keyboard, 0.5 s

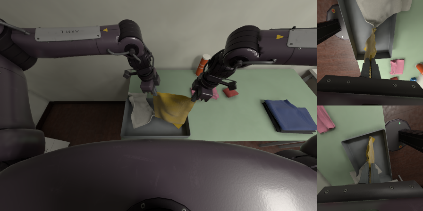R 174 447 274, -13 99 2, -17 0 -99, 4. L -18 455 313, 23 97 -3, 17 -1 98, 3. Base. Head 0 62. Camera 850, 0 88 47, 100 0 0

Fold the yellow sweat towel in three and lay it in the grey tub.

R> d1 z2 L> d1 w1 x3
